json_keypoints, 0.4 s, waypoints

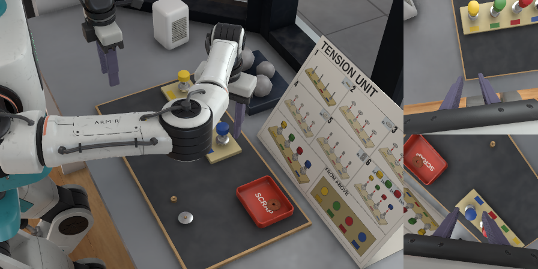R 520 -56 80, -1 1 -100, -73 68 1, 62. L 304 160 124, 0 0 -100, 14 -99 0, 42. Base. Camera 164 -927 1066, 22 64 -73, 95 -32 1
{"right": {"points": [520.5, -56.9, 199.8, 549.8, -83.9, 79.5, 490.0, -28.0, 80.2]}, "left": {"points": [303.7, 159.7, 244.4, 308.7, 129.0, 124.4, 299.8, 190.4, 124.4]}, "base": [0.0, 0.0, 0.000]}

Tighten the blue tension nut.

{"right": {"points": [520.9, -56.5, 199.9, 560.6, -48.1, 79.8, 480.2, -63.4, 80.0]}, "left": {"points": [303.8, 159.8, 244.4, 308.7, 129.1, 124.4, 299.9, 190.5, 124.3]}}
